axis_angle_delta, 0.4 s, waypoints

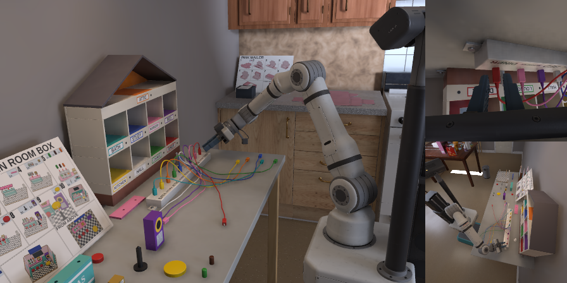R 662 -171 58, 66 48 -58, -59 81 0, 19. Base. Camera -14 1152 562, 42 -86 -31, -90 -43 -3

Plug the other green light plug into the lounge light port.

position: -8.7 -2.9 5.1; rotation: -0.81 0.39 0.43 25.5
base: 0.0 0.0 0.0
